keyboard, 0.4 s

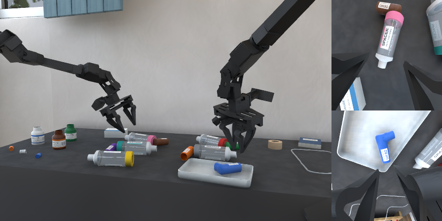R 195 183 701, 17 96 20, -43 -11 90, 28. L -143 189 1013, 41 91 6, -48 27 -83, 66. Camera 1060, 0 12 99, 100 -1 0

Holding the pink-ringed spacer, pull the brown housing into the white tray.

R> d1 r2 L> d4 f3 w3 x1
